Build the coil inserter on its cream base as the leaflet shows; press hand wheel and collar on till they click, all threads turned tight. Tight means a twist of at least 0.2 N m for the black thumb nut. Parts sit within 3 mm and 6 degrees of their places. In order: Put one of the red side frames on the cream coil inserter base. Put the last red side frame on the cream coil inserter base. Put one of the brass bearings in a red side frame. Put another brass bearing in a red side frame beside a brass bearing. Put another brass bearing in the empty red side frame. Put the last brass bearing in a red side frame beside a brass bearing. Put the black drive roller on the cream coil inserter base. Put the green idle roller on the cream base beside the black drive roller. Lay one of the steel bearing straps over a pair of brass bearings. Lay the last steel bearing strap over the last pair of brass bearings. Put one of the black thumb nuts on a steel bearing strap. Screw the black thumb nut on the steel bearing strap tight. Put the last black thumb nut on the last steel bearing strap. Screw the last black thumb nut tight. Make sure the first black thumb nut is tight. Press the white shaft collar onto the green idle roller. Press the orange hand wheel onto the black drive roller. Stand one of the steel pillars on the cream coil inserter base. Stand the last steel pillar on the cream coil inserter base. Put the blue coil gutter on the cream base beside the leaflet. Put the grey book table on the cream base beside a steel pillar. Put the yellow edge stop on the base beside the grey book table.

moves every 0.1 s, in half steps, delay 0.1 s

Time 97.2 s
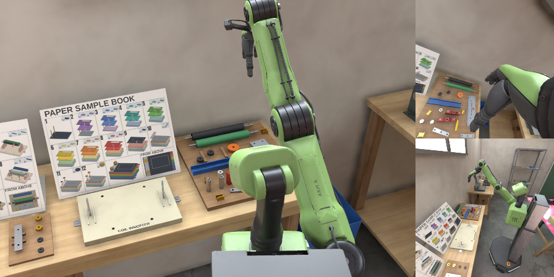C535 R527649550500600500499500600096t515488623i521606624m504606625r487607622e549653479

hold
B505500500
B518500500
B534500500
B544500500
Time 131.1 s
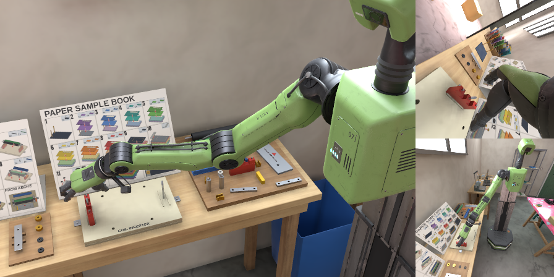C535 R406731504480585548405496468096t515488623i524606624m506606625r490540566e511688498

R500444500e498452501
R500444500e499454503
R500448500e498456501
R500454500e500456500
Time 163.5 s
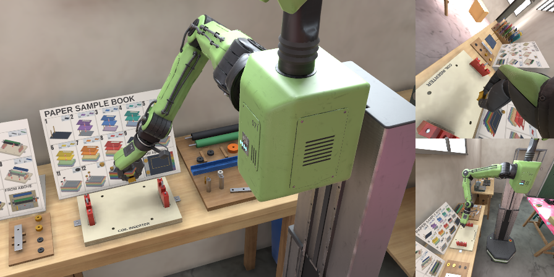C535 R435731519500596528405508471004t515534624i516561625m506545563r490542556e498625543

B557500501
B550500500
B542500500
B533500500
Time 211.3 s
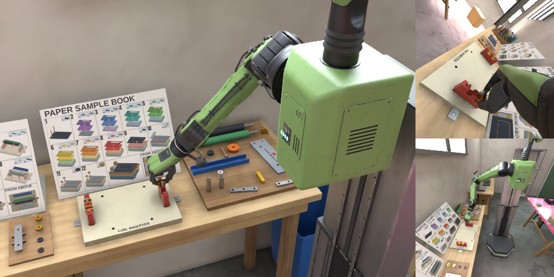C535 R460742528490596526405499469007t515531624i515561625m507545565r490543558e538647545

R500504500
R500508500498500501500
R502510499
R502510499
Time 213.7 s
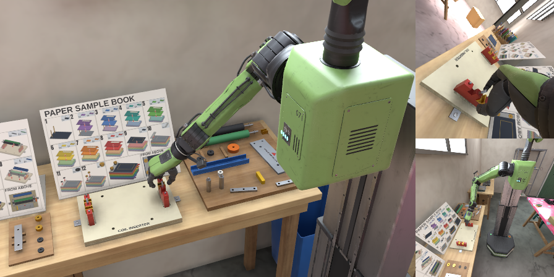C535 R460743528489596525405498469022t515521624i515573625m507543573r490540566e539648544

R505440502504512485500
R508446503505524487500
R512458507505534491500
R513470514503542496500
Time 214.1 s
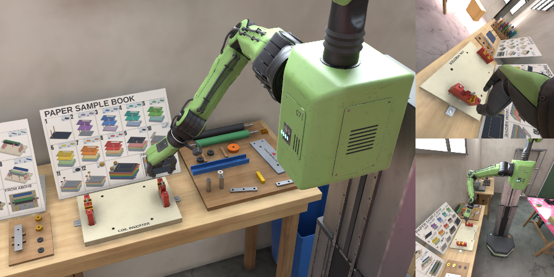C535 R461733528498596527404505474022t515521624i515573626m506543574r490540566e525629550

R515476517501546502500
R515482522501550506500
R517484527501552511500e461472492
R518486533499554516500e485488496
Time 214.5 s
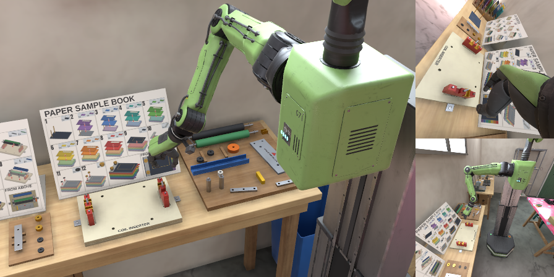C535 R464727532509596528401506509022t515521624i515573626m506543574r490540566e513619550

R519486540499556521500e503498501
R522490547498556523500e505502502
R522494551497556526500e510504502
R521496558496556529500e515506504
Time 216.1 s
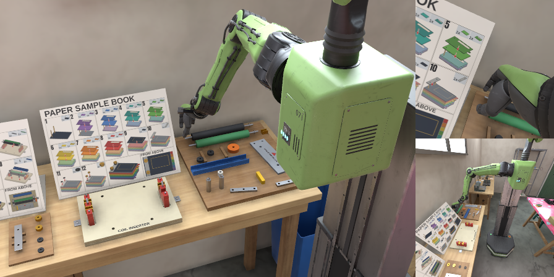C535 R475732588475597503475491596022t515521624i515573626m506543574r490540566e526624552

hold
hold
R499500498500500500500
hold
hold
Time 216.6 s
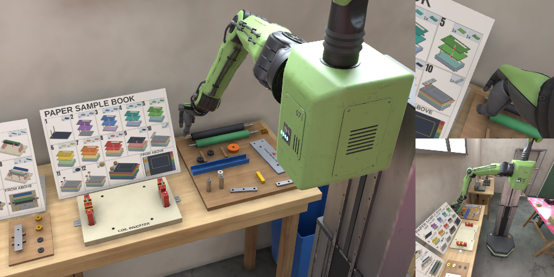C535 R475733589476597500473493596022t515521624i515573626m506543574r490540566e527625552

hold
B494500500
B484500500
B472500500
B461500500
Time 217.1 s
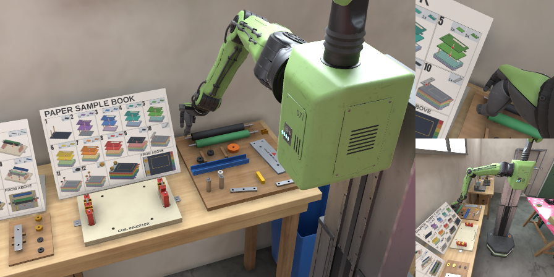C535 R476733589476597500473493596022t515521624i515573626m506543574r490540566e529625553

B451500499
B443500499
B437500499
B432500500
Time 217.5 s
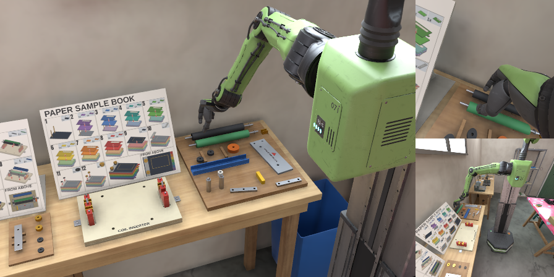C535 R496733596476597500473493596022t515521624i515573626m506543574r490540566e547625559

B430500499
B430500499
B433500499
B437500500
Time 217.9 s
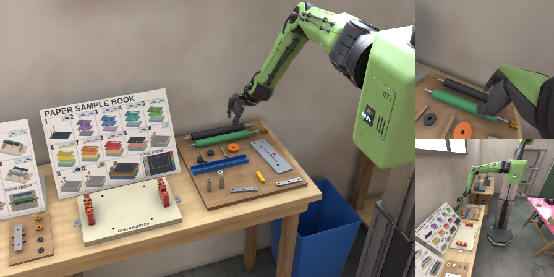C535 R523733606476597500473493596022t515521624i515573626m506543574r490540566e574625568

B443500500
B451500500
B461500499
B472500499
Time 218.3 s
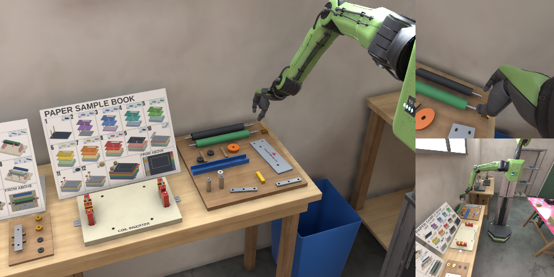C535 R546733614475597500473493596022t515521624i515573626m506543574r490540566e597625576

B484500500
hold
hold
hold
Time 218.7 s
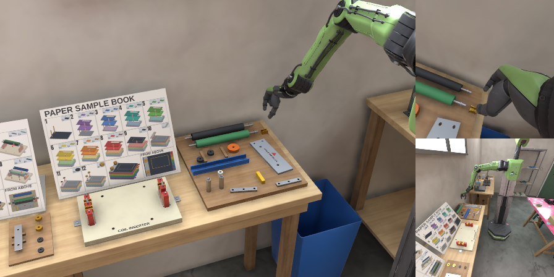C535 R554733617475597500473493596022t515521624i515573626m506543574r490540566e605625579

hold
hold
R501516511494498505500t500501501i500497500
R497534517488496508500t500501500
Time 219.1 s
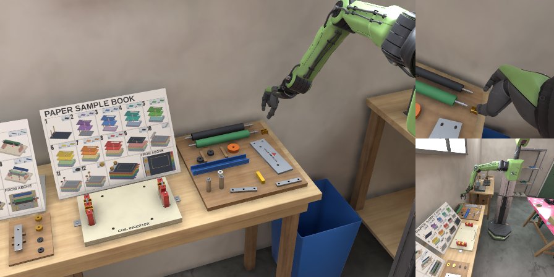C535 R553733616476597500473493596022t515521624i515573626m506543574r490540566e605625579

R499558512486494511500t501507499i501492499m500500499r500500499
R500572500487492511500t500502500i500497500m500501500r500500501
R502576490493494508500t500506499i500494499m500500499r500500499
R499566489496496506500t500499500i499500500m500500501r500500501
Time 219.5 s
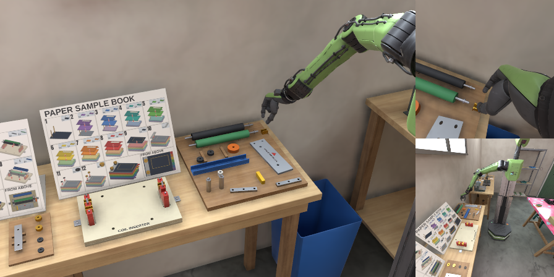C535 R553743618470595490470500595015t516525624i516567625m506543573r490540566e615641575

R497548493i500502500
R496532497501500502500t500498501
R498516501i500502500
hold
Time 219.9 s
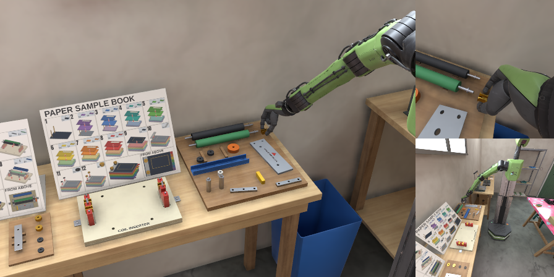C535 R553754616467594488468500595016t515525624i516569625m506543574r490540566e615656567

Rt499500500
hold
Rt498499500
R501504502
hold
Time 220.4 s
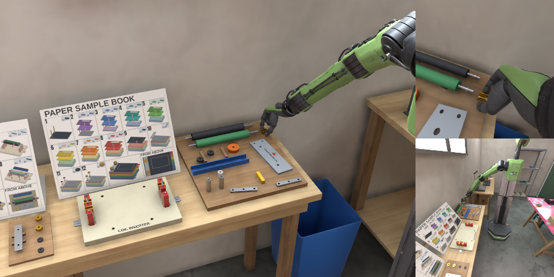C535 R553754616467594489468500595016t516525624i516569625m506543574r490540566e615656566

Rt497499500
hold
Ri499500500
Rt496498500
Rt497502500i499497500
Rt499503500i500496500
Rt499504500
R501506502t499505500i500495500
Ri500496500
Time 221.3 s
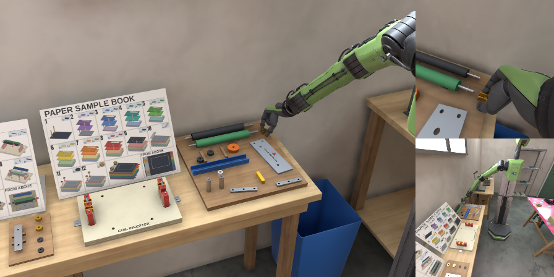C535 R553754616467594489468500595014t516526624i515567625m506543574r490540566e615657566

Rt498505500i500495500
Rt498506500i500495500
Rt498506499i500495500
Rt498507499i501495500
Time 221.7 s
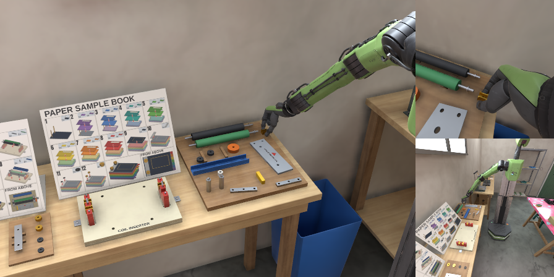C535 R553754616467594488468500595010t517527625i515562626m506543574r490540566e615656566

Rt498508499i501494500
Ri501494500
Rt498505499i500497500
Rt498511496i501491496m500500499r500500499
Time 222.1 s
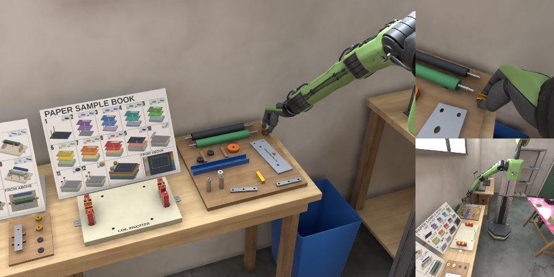C535 R553754616467594488468500595004t517530625i516557626m506543574r490540566e615656566

R497506504t500520493i503483492m500500497r500500497
Rt501527490i505477489
R497500504m500500497r500500497
R498492505502502499500m500500497r500500497
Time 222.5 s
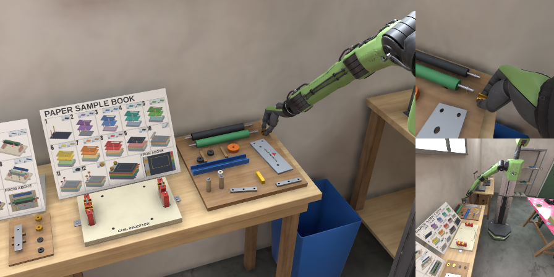C535 R553754616467594488468500595002t517531625i516554625m506543572r490540564e615657566

R497478512505504497500m500500497r500500497
R496460520507508497500t500518494i503484493m500500497r500500497
R494436520513514496500t500512496i502490496m500500497r500500497
R492422515518516496500m500500497
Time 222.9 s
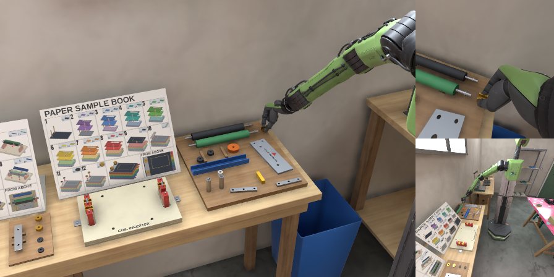C535 R553750619468594492471498596002t516532625i516555625m506544568r490540560e615652569

R486422494519516498500t501513496i502488495m500500497r500501498
R484430468518514500500t501515495i502485494m500500497r500501498
R487442435515512504500t501517494i503483493m500501498
R493452410512510506500t502520493i504481492m500501498r500501499
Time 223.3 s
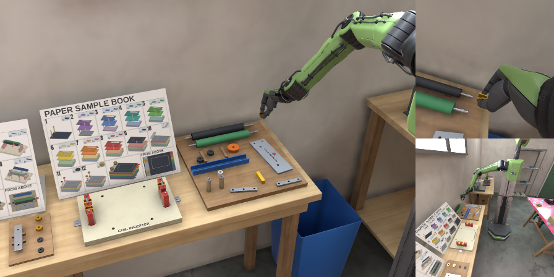C535 R550735619470595508482486597002t516532624i516556625m506544565r490541557e611634577

R490464392504506509500t502522492i504478490
R485472381498504510500t502523491i500476488r500502499
R479474377493502512500t506522492i496476488
R476472381491502513500t509523491i501476488
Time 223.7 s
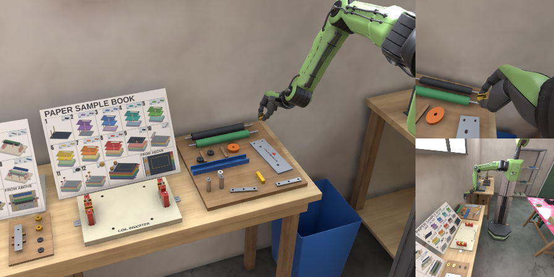C535 R547726598465593514487481597001t512534624i520556626m506545563r490542556e603625579

R479466391490500511500
R483464404490500511500
R488466424491500509500t504524491i504477489
R492474442495500507500
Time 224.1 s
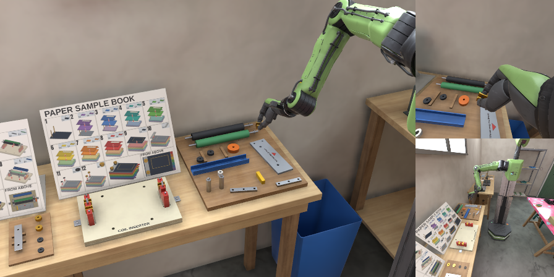C535 R542720575457590508490486598002t519533624i517555625m506545563r490543556e602627578

R495484467t500517494i503484493
Rt499510497i502490496
hold
Rt499510497i502488496
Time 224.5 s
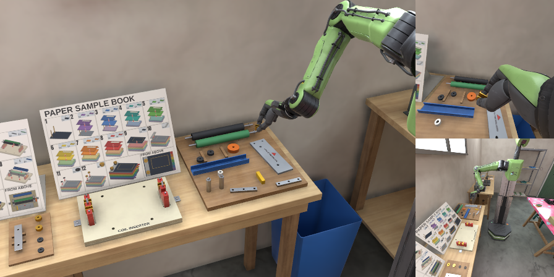C535 R541716567454589506490488599002t520533624i516556625m506545563r490543556e603628578

hold
hold
R500504500
R500518500e498516501
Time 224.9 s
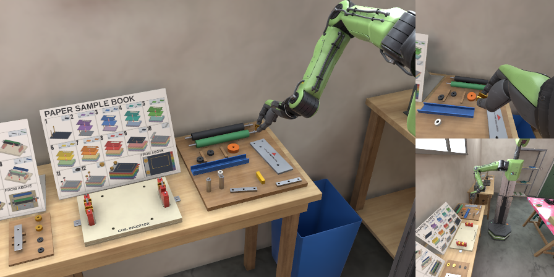C535 R541716567454589506490488599003t519532624i517556626m506545563r490543556e603628578

R500536500e496532500
R502550499e500548500
R499554498e508556498
R499552498e506554499
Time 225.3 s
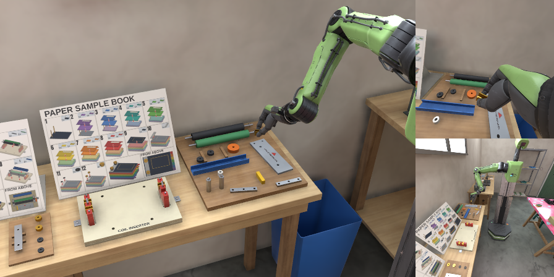C535 R541722568454589506490488599003t519532624i517556626m506545563r490543556e603634578

R502542499e494538501
R502524499e492520502
hold
Rt498511497
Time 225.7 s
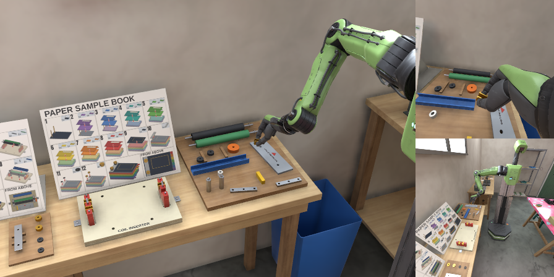C535 R541731568454589506490488599003t519532624i517556626m506545563r490543556e602643578

hold
hold
hold
R500520504499498494500
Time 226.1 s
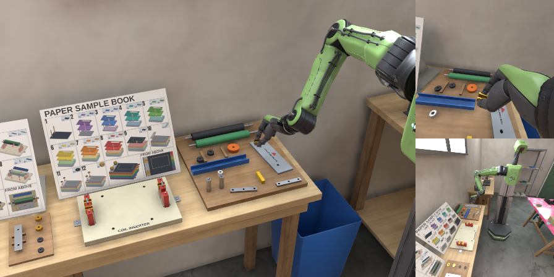C535 R541731567454589506490488599003t517532624i517556626m506545563r490543556e602643578

R501540506497496488500t501511497
R505562506495494485500
R504570503494494483500t502514496i502486495
R501570497493498486500t502516495i502484493
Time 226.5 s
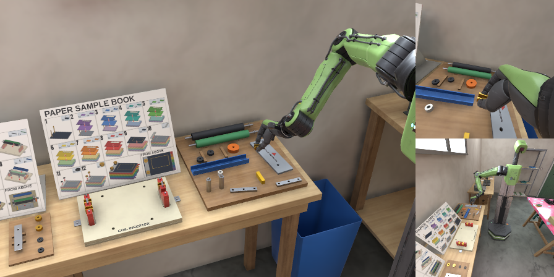C535 R542739568460592503487491599003t517532624i517556626m506545563r490543556e610652576

R499560494493502490500t502518494i503481492
R500542496495508494500t502521493i504479491
R501528497496512497500t502519494i503482493
Rt501511497i500489496
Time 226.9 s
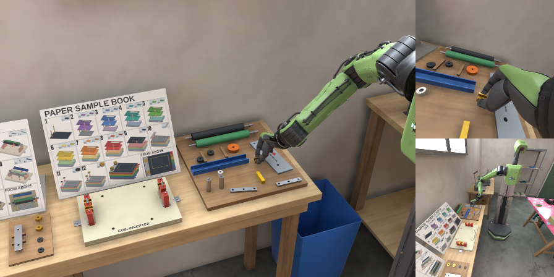C535 R542751568468595500488496599003t517532624i518555625m506545563r490543556e618668569

hold
R500498500i500488495
Rt502511497
R500500500500502500500
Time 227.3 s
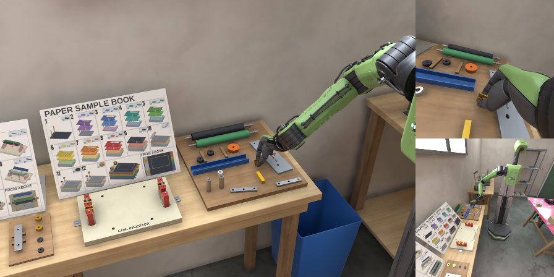C535 R542753567468595500491497600003t517532625i516556626m506545563r490543556e618670567

R500500500500504500500
R500500500501506502500
R500502500500506500500
R500504500500506500500
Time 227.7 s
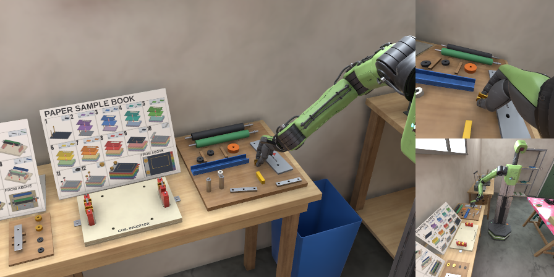C535 R542753568468595501494497600003t518532625i517556625m506545563r490543556e618671567

R500506500
R500504500500504500500
hold
hold
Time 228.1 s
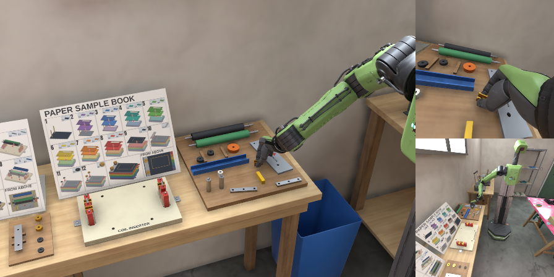C535 R542754568468595502497497600003t518532625i517556625m506545563r490543556e618673565

Rt500509497i501492497
Rt500503499i500497499
Rt500499500i500501500
Rt500498500i500502500
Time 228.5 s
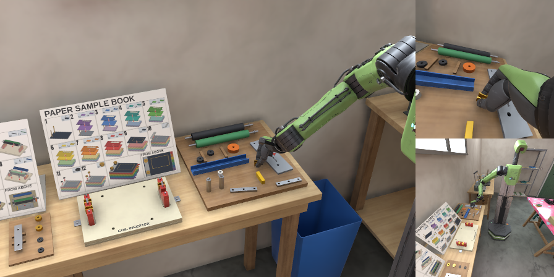C535 R542754568468595502497497600003t518532625i517556625m506545563r490543556e618673565

Rt500497500i500503500
Rt500496500i499504500
Rt499494500i499509500m500499505r500498504
Rt498497500m500499504r500499505
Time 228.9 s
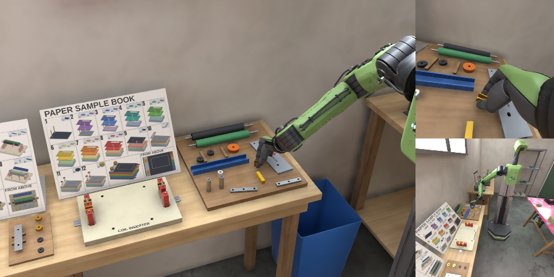C535 R542754568468595502497497600009t518528625i516560626m506545563r490543556e618673565

Rt497498500i499505500m500499508r500499505
Rr500499505
R502498499t497500500m500501504r500499505
R504478503504500503500m500500502r500499504
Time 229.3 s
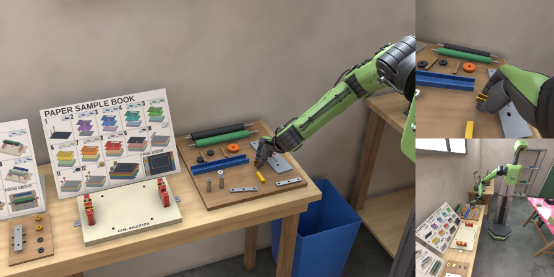C535 R542754568468595502497497600015t517525625i515567626m506543571r490541562e618673565

R505452506509498505500t498500500m500500502
R502418508516490506500t500501500m500500502
R498400505523478502500
R493418495523464491500
